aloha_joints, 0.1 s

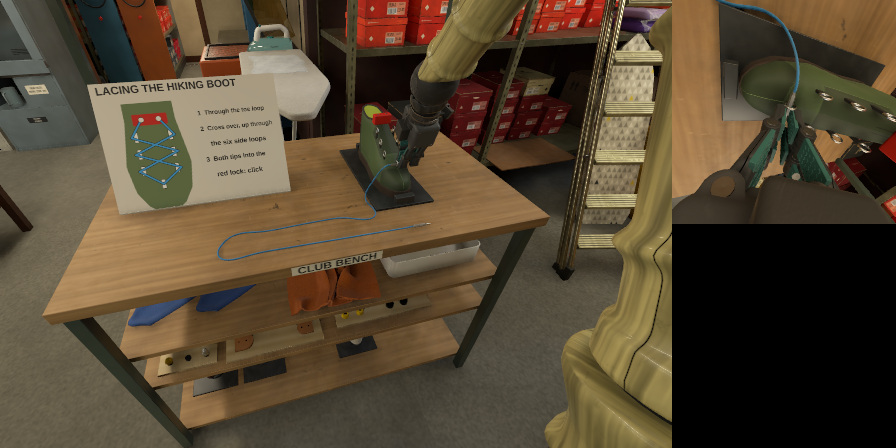R joints 158 10 -16 111 -10 -21 -92, 734 -457 95, 39 -14 -91, 91 -12 40, 5. Torso joints 412. Camera 129 -31 471, 72 -28 -63, -36 -93 0
[2.758, 0.183, -0.278, 1.935, -0.166, -0.369, -1.614, 0.05, 0.412]

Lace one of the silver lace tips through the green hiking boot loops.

[2.741, 0.133, -0.296, 1.937, -0.172, -0.360, -1.596, 0.00, 0.412]
